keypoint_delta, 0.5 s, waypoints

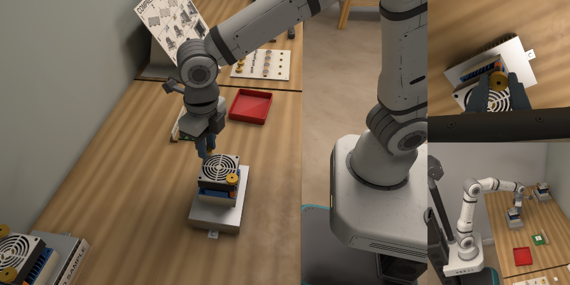R -46 507 482, 1 100 0, 54 0 84, 25. Camera 650, -4 71 70, 100 6 0

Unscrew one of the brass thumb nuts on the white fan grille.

R499500499546499507454499497
